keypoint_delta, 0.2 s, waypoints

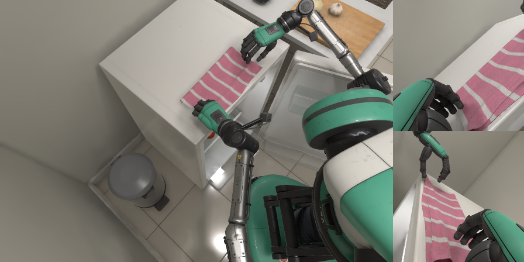R 172 757 606, -35 92 -16, -84 -39 -39, 40, tips 15 19 124, 21 74 125, 4 74 125, -13 74 122, -28 76 109. L 8 756 380, -22 92 32, 53 39 -76, 39, tips 15 -20 124, 21 -74 125, 4 -74 125, -13 -74 122, -28 -77 109. Camera 1637, -4 92 39, 100 5 0

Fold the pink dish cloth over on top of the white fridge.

R512487506504501502496498498t500500500i500501500m499500501r501500499l500500500 L508488488502501497497498504t500500500i500500500m500500500r500500499l500500500
